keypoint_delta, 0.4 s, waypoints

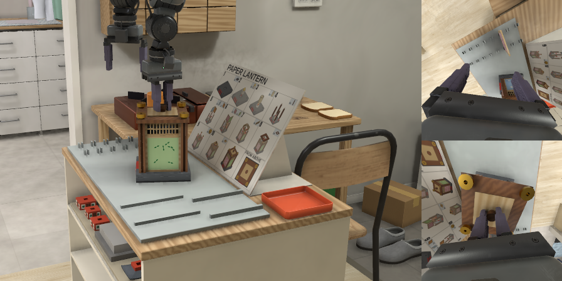R -122 401 1536, 0 100 0, -89 0 -46, 20. L -246 340 1753, 0 100 0, 98 0 -18, 94. Base. Camera 1362, 0 31 95, 100 -2 0

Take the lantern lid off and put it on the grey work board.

R499480497483499490518499508 L500500500481500474519500526 B500500500
